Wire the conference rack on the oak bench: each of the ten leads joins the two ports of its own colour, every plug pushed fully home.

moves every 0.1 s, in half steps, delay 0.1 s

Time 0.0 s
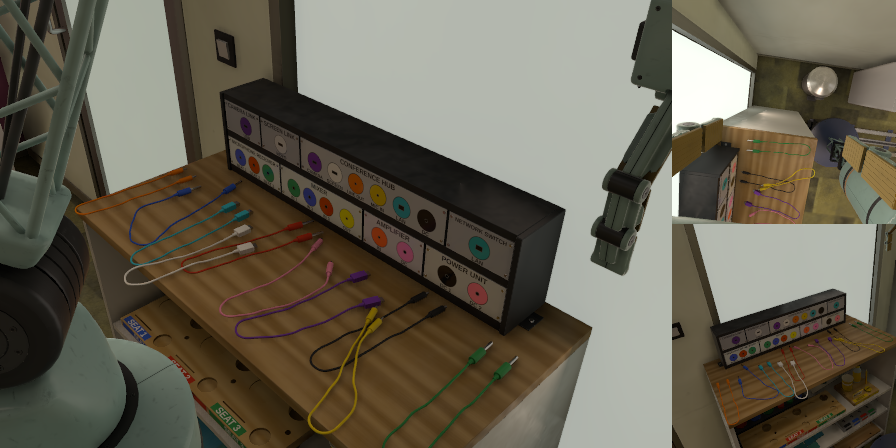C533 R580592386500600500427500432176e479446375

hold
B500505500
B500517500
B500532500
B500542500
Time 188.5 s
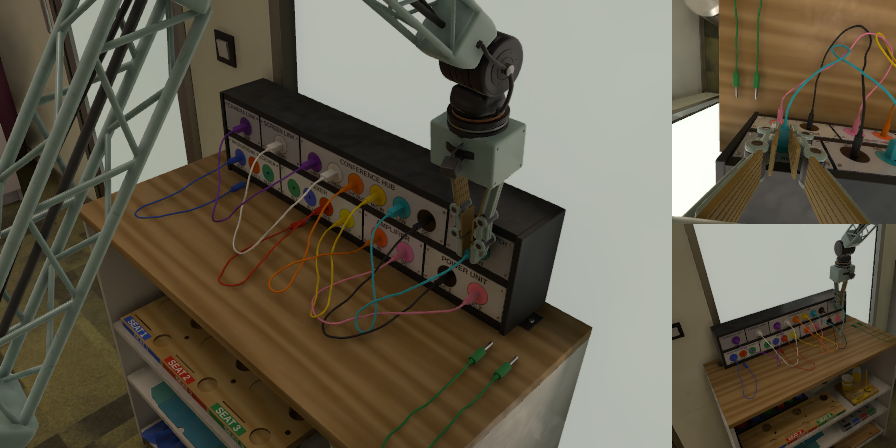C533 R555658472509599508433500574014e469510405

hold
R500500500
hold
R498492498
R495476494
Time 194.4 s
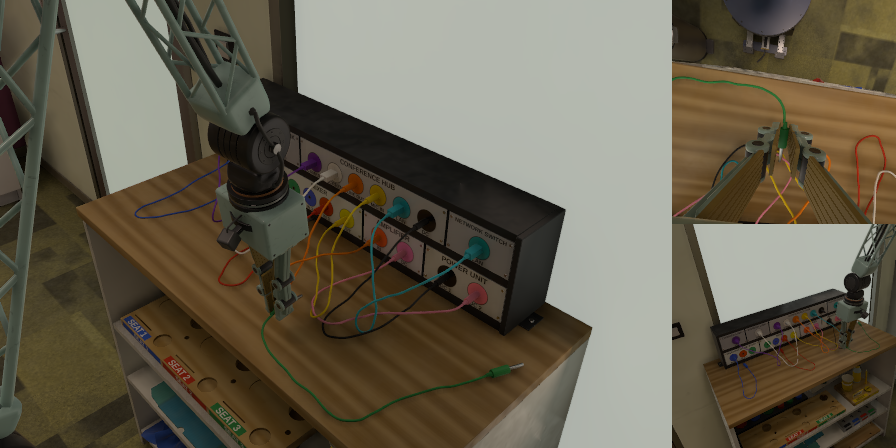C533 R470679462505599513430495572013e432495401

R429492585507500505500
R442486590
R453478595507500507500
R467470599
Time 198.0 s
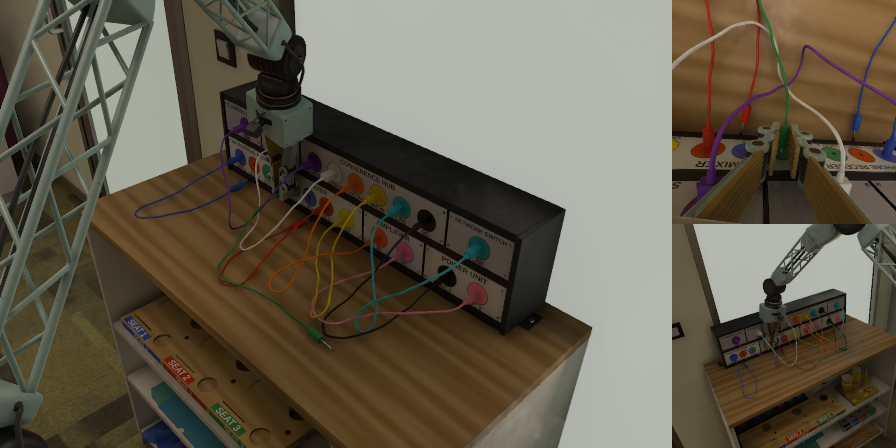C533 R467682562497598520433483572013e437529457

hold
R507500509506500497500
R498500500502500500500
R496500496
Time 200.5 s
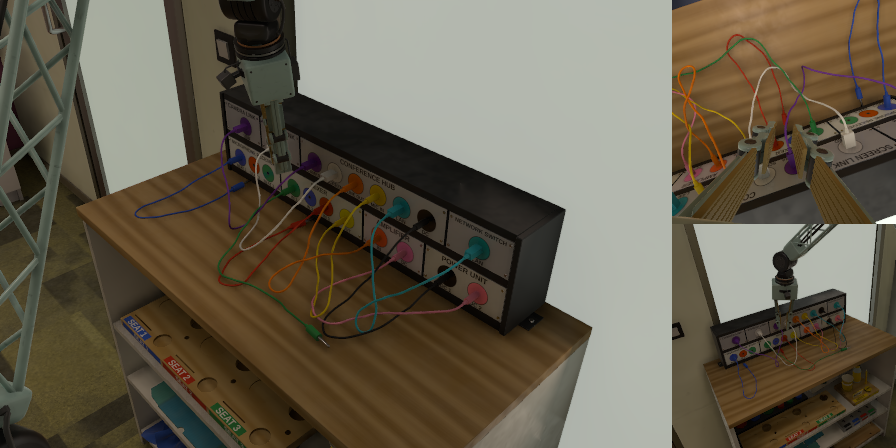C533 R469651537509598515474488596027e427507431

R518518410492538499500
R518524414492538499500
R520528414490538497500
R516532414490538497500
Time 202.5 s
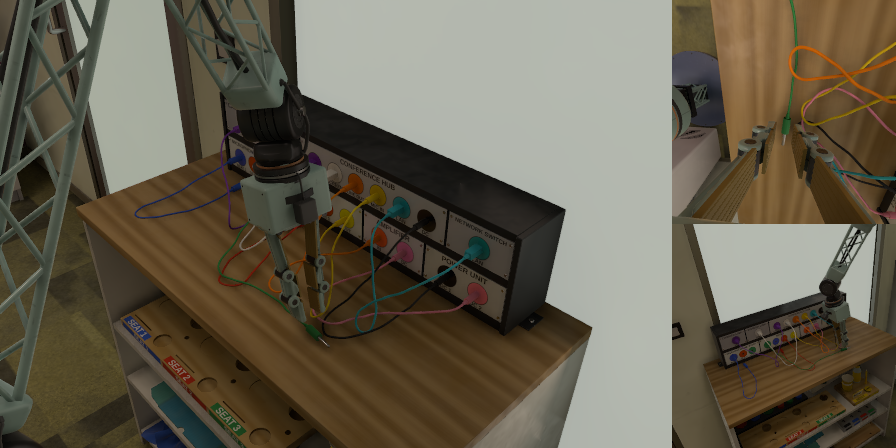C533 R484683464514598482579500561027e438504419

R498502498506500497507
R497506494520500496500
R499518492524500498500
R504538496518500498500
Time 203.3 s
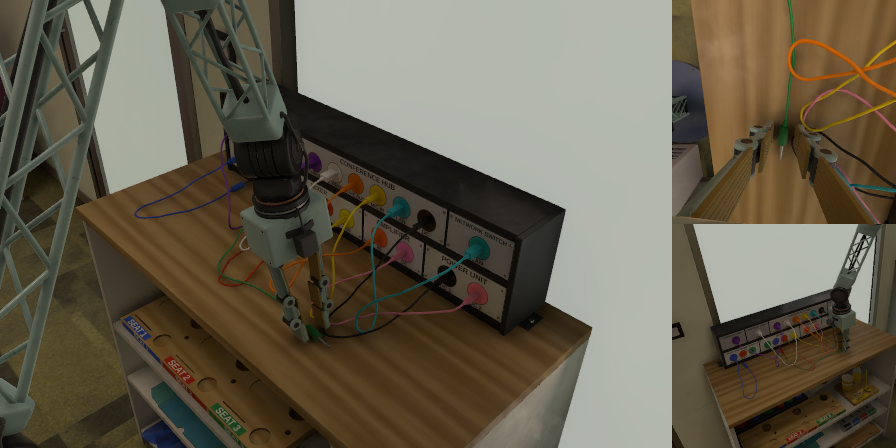C533 R485693463516599496579490560034e442505419

R500502500
hold
R500502500502500500466
hold
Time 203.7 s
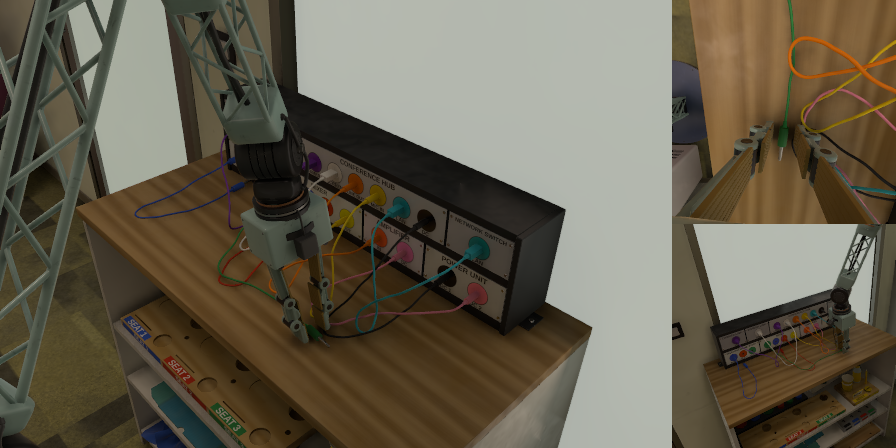C533 R485693463515599496579490560034e442506420

hold
R500502500
hold
hold
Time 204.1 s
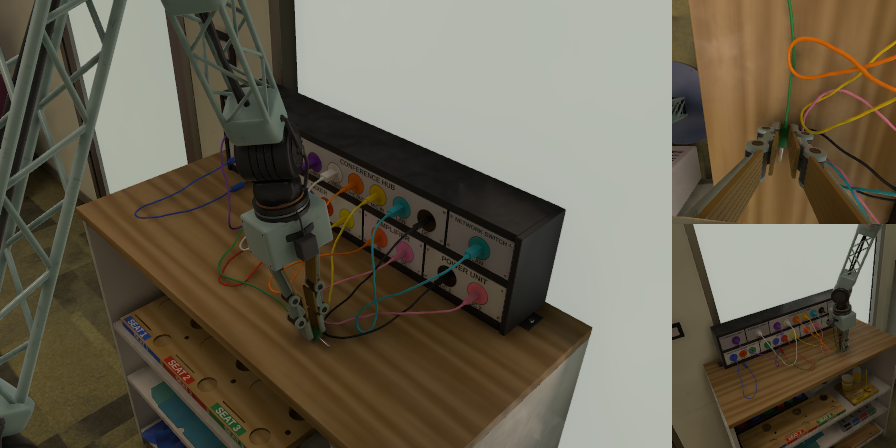C533 R485694463516599497579489560013e443506420

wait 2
R494482499498496500500
R486462497498490500500
R469446507498480500500
R452446523496470500500
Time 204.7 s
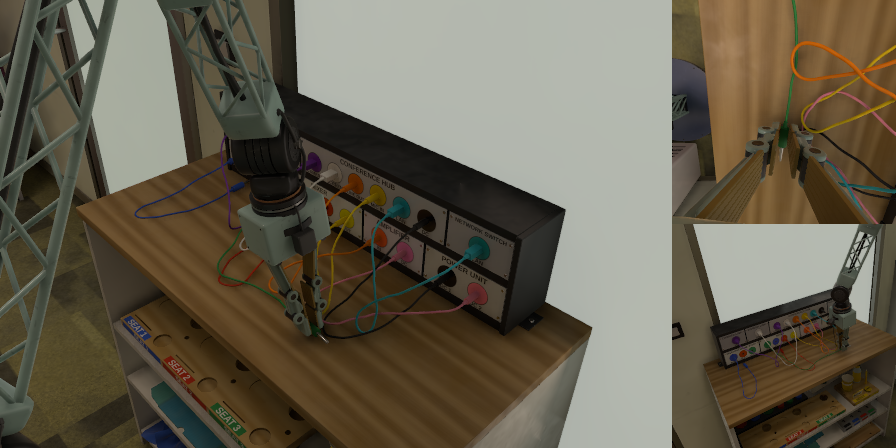C533 R484690463516599497577490563013e440503417

R437458536494466501500
R430474547494466503500
R429486553494466503500
R433496552496468504500
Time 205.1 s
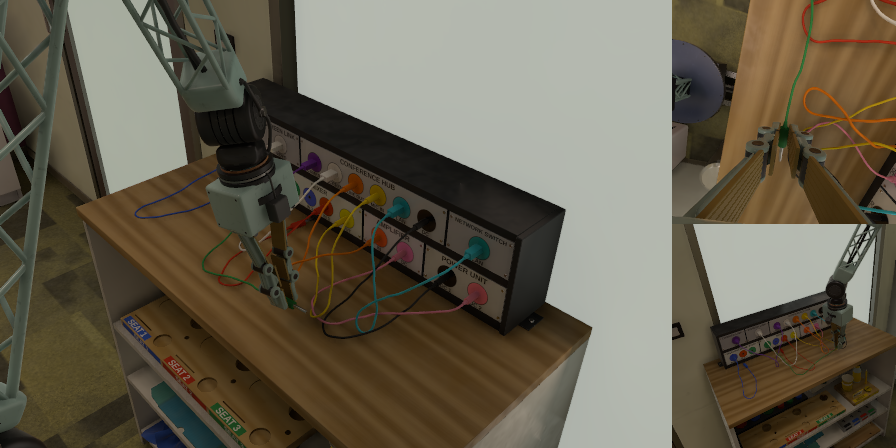C533 R471680470518598498559491580013e428499413

R443502557496466504500
R452500565496464504500
R461498580496464504500
R468498593498466504500
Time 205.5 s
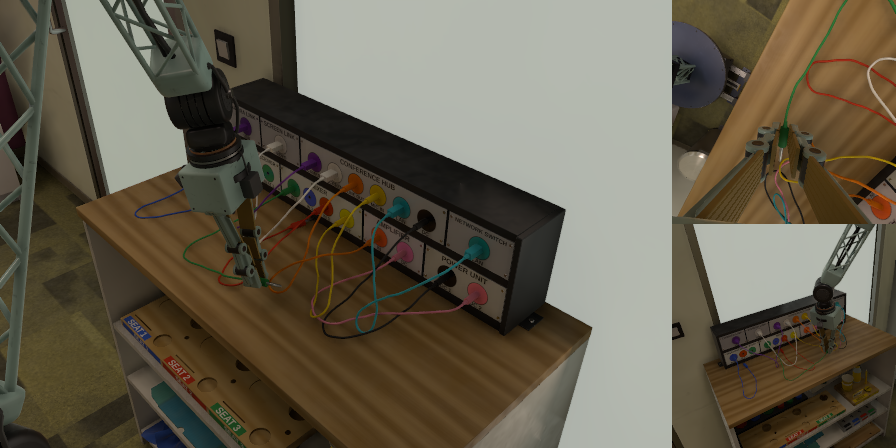C533 R458679483518598498536496593013e421500419

R473500603498468502500
R479498604498470502500
R483498604500468502500
R486496606500464502500
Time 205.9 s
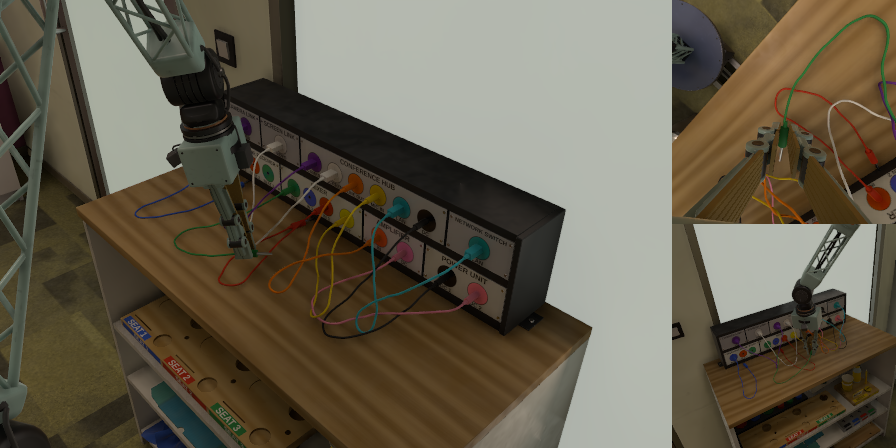C533 R452678504517599497512501599013e419506431

R486496606500464500500
R488498606500464500500
R486498606500462502500
R486498606498464502500
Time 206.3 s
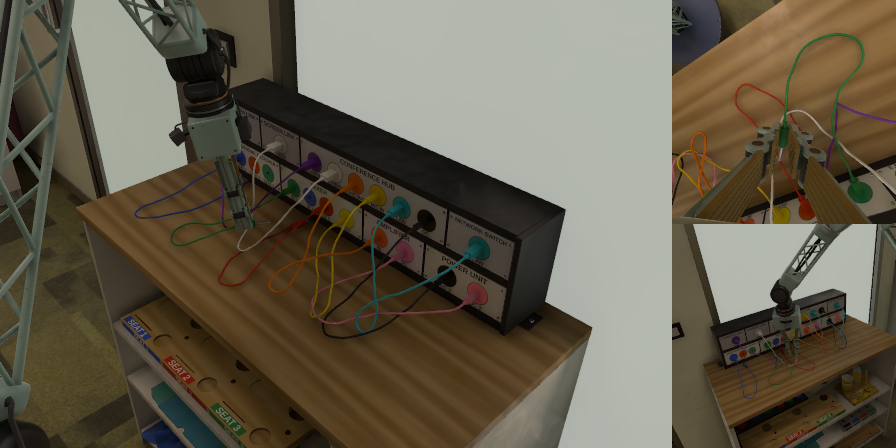C533 R449677527516599499485504599013e418514443

R488498606500464500500
R486502606500464500500
R485506602500464500500
R489514599500464500500
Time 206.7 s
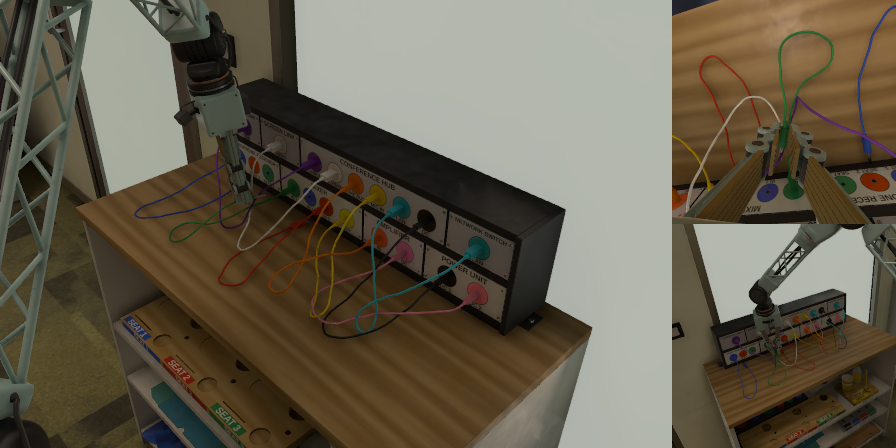C533 R446676550515599499458507591013e416524457

R493520593500468500500
R496524585502472500500
R504520562504478500500
R511512535504484502500
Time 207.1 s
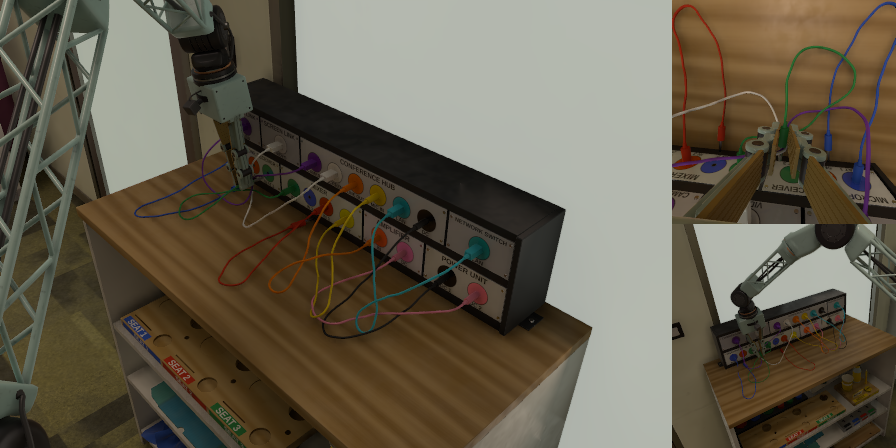C533 R444680570515599499438510578013e416537470

R509504515504490502500
hold
R500500500
hold
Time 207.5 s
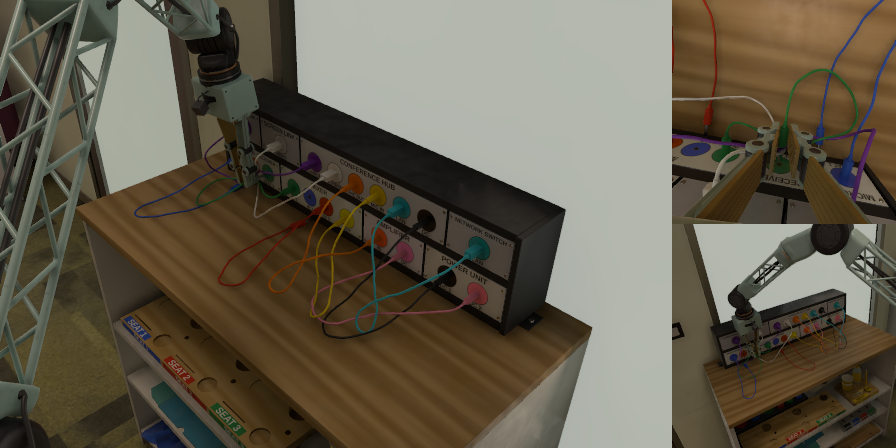C533 R445682575514599502432509573013e417539472

hold
hold
R504500504
R507498507
R507500509500498500500
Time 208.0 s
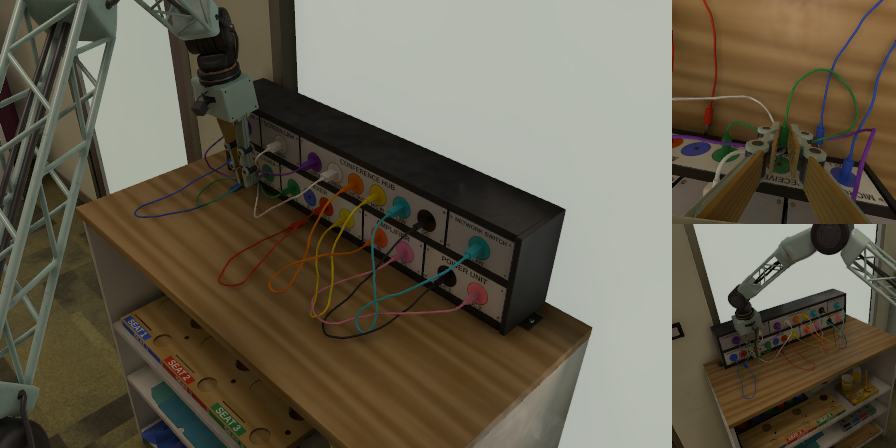C533 R446681575515599502432509573013e417540472

R509500507
R513502513
R520500518502500498500
R524500522
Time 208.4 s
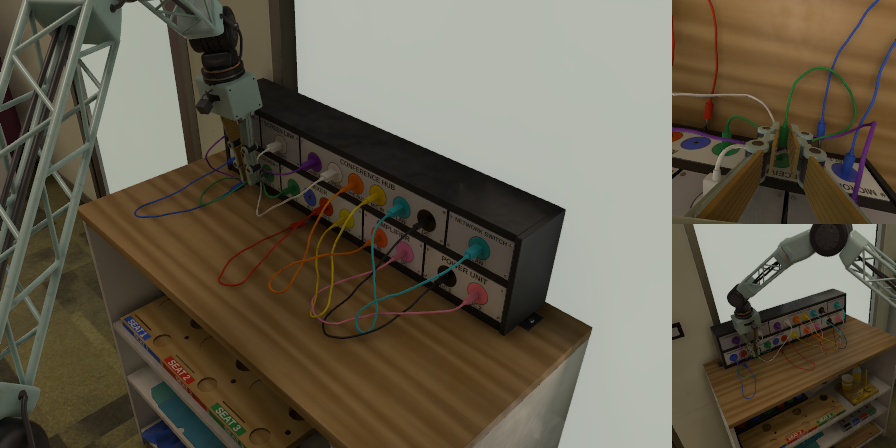C533 R448681577514599502431509572013e419541474

R526500526504500498500
R529500529506500495500
R531502531507498493500
R531502533
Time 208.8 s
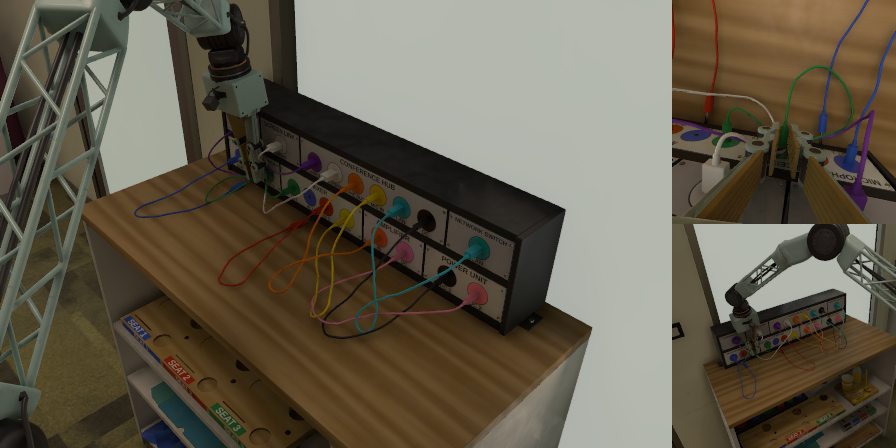C533 R450681580514599500432510573013e420545476

R524500526
R513500515508498497500
R503502506506498499500
R502500504
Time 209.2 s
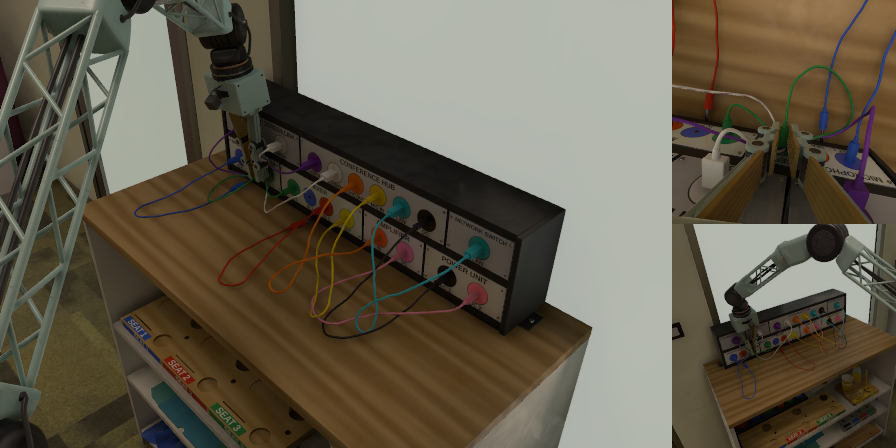C533 R451681581514599500432509572013e421545476

R504500504502500498500
hold
hold
R515500513504500496500
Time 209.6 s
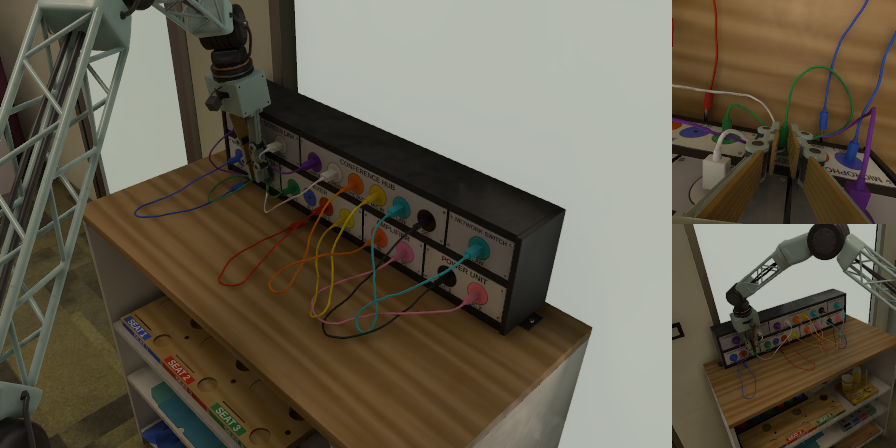C533 R451681581514599502431508572013e421544476

R524500522507500491500
R531500531509500491500
R538500539511498493500
R538500539511496493500
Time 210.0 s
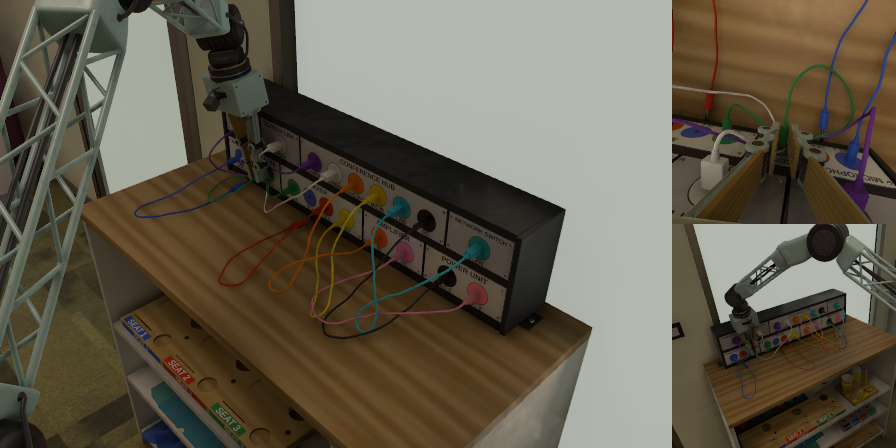C533 R451682581516599501432510573013e420545477

hold
R498504498498500502500 B500500500
hold
hold
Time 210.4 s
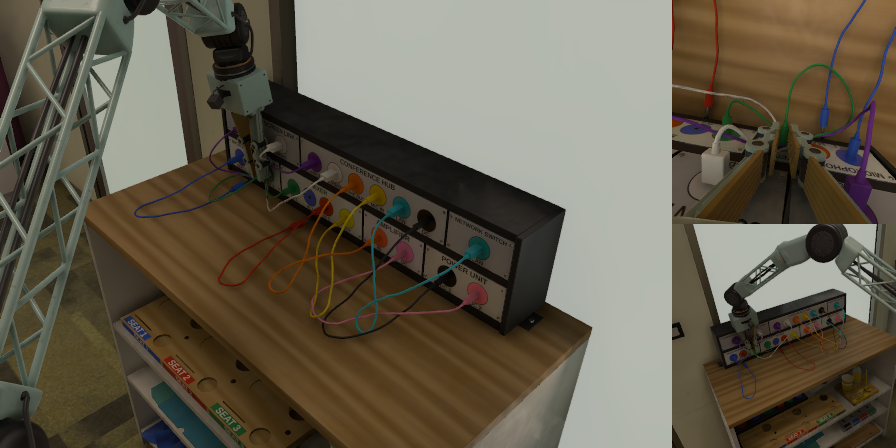C533 R452681582514599500432510573013e421546477

hold
hold
R500504498500500500500
R498504496502500500500
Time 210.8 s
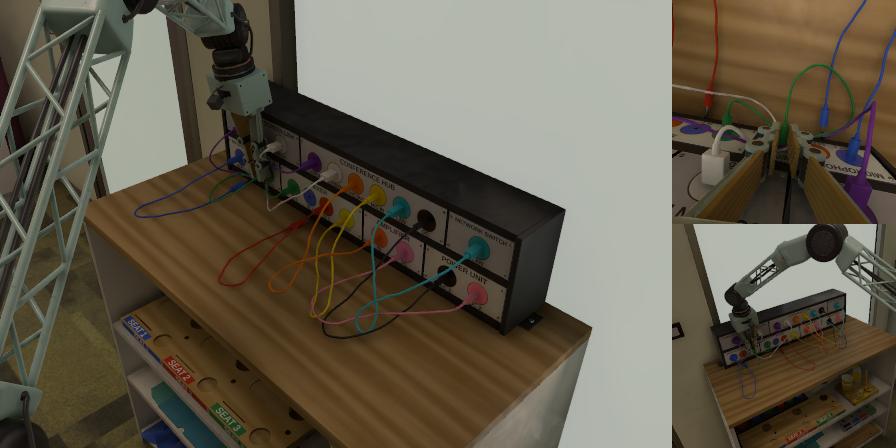C533 R452681582515599501432510572013e421546477

hold
hold
R489504489
R480504480
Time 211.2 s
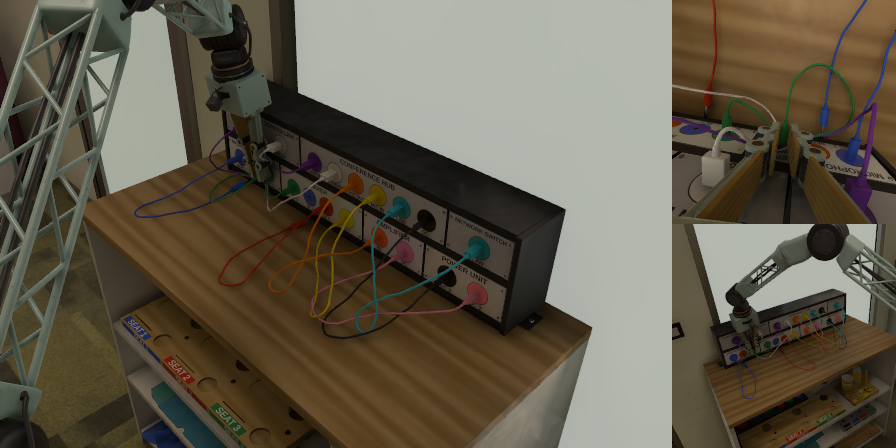C533 R452682582515599502432509572013e421545476

R471504473
R465504465
R460504461
R456502456
